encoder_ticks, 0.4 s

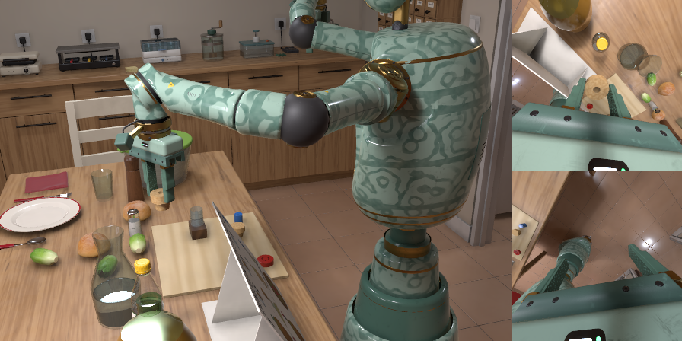R joints 106 -22 66 102 10 152 31, 400 -406 1223, 0 0 -100, 0 -100 0, 110. L joints 126 83 -113 86 134 -120 116, 407 563 1094, 0 0 -100, 95 -31 0, 40. Torso joints 362. Base. Camera -171 1391 1533, 38 -85 -37, -92 -40 -3
3251,1799,2802,3205,2167,3780,2402,110,3478,2988,765,3026,3575,683,3365,40,362,0,0,2048

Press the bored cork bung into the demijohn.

3251,1798,2802,3205,2167,3781,2402,110,3471,3031,809,2859,3550,622,3153,30,362,0,0,2048
